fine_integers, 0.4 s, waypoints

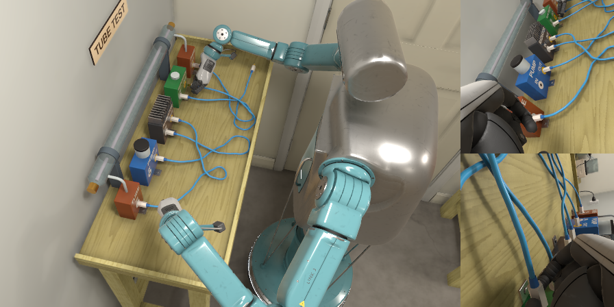R 600 -256 30, 55 13 -83, -22 98 0, 3, tips 17 33 107, 18 58 108, 6 45 62. L 414 342 177, 0 0 -100, -69 72 0, 15, tips 17 -26 107, 17 -69 107, 6 -43 74. Base. Camera 195 726 1108, 14 -56 -81, -95 -31 5
60032,-25618,3015,-2800,25312,897,313,1721,3330,10669,1832,5763,10792,642,4522,6228,41417,34225,17652,-11687,29156,-62,1542,1732,-2558,10660,1742,-6856,10750,598,-4344,7380,0,0,0

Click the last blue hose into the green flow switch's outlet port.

61313,-25443,2981,-2637,25246,852,0,1758,3964,10338,1937,5017,10407,645,4446,6291,41415,34229,17655,-11686,29155,-62,1539,1700,-2492,10682,1746,-6841,10745,572,-4366,7366,3,-16,-1
